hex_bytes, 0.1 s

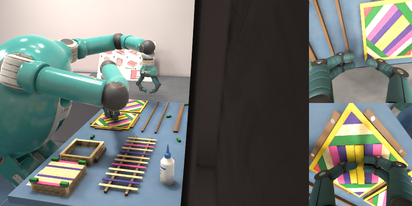R -192 463 1049, 1 100 -1, -56 1 83, 12, tips 0 -16 129, 12 13 130, -12 13 131. L -31 400 1253, 0 100 0, -93 0 36, 20, tips 0 20 130, 12 -18 131, -12 -18 131. Base. Camera 1272, 0 34 94, 100 0 0

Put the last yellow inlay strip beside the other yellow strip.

800800800800800800EE18007DF81880080D80080080D80D800800800800800800D60800800800800800800800800800800800800
